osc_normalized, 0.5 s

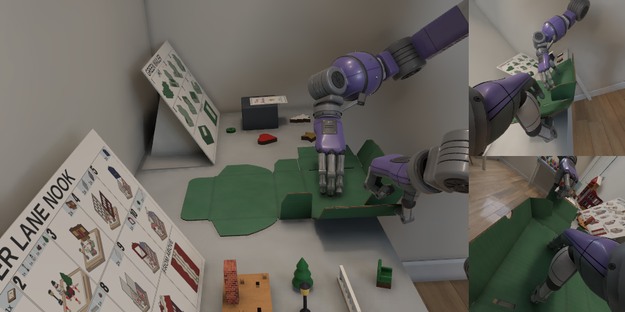R 506 -57 795, 2 2 -100, 14 99 3, 96, tips 15 -12 122, 21 106 124, 3 107 125, -13 107 122. L 460 165 853, 12 -30 -95, -34 88 -32, 28, tips 16 -17 106, 16 -76 108, 6 -44 74, -10 -40 66. Base. Camera 707 864 1273, 2 -92 -40, -100 1 -7

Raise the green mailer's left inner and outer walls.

[0.000, 0.000, 0.000, 0.000, 0.000, 0.000, -0.85, 0.000, 0.000, 0.000, 0.000, 0.000, 0.000, 0.005, -0.007, 0.006, 0.000, 0.000, 0.000, -0.030, -0.350, 0.242, 0.123, 0.027, -0.228, 0.43, 0.007, 0.004, 0.004, 0.000, 0.000, 0.000, 0.000, 0.000, 0.000, 0.000, 0.000, 0.000, 0.000, 0.000, 0.000]
